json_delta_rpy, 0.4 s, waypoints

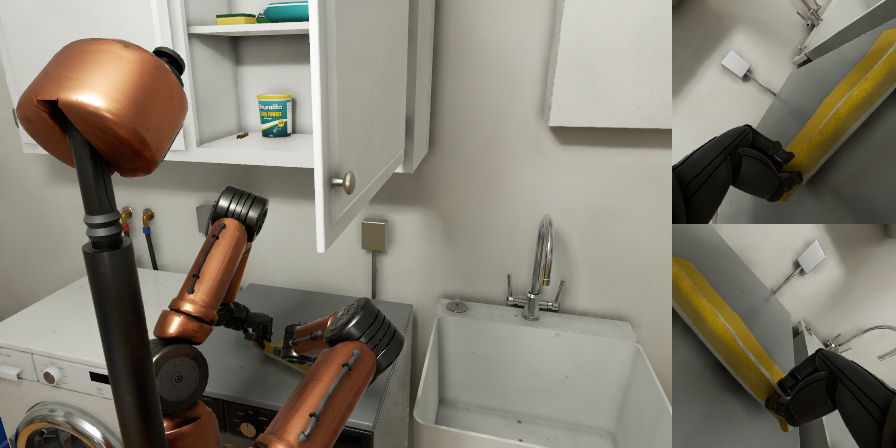R 414 304 900, 16 7 -98, 89 43 17, 0, tips 12 25 103, 15 38 104, 4 37 105, -11 38 102. L 313 516 903, 15 7 -99, -89 -43 -17, 0, tips 13 -26 103, 20 -36 103, 3 -35 103, -11 -38 103. Camera -18 -559 1629, 43 84 -33, 89 -46 -2

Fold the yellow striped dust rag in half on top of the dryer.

{"right": {"position": {"x": -31.6, "y": -12.8, "z": -28.0}, "rotation": {"roll": -0.6, "pitch": 1.5, "yaw": 0.0}, "thumb": {"thumb_x": 1.3, "thumb_y": 10.1, "thumb_z": -2.3}, "index": {"index_x": 1.2, "index_y": -6.5, "index_z": -3.0}, "middle": {"middle_x": 0.0, "middle_y": -1.0, "middle_z": -2.0}, "ring": {"ring_x": 0.0, "ring_y": 1.0, "ring_z": 1.0}}, "left": {"position": {"x": -29.9, "y": -13.8, "z": -28.0}, "rotation": {"roll": -0.3, "pitch": 1.1, "yaw": 0.0}, "thumb": {"thumb_x": 0.8, "thumb_y": -9.6, "thumb_z": -3.2}, "index": {"index_x": -3.0, "index_y": 4.0, "index_z": -2.0}, "middle": {"middle_x": 1.0, "middle_y": 0.0, "middle_z": 0.0}, "ring": {"ring_x": 0.1, "ring_y": -0.7, "ring_z": -0.1}}}
